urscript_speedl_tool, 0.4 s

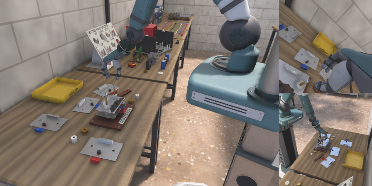R -120 379 831, 1 100 0, -89 1 46, 35, tips 14 22 124, 24 72 125, 7 72 125. Base. Camera 552, 1 49 87, 100 -2 0

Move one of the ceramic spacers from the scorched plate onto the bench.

speedl(in_tool([0.035, -0.040, 0.119, -0.03, 0.01, -0.04]), a=5)
rq_move(161)
set_thumb([0.000, 0.000, 0.000])
set_index([0.000, 0.000, 0.000])
set_middle([0.000, 0.000, 0.000])
set_base([0.000, 0.000, 0.000])
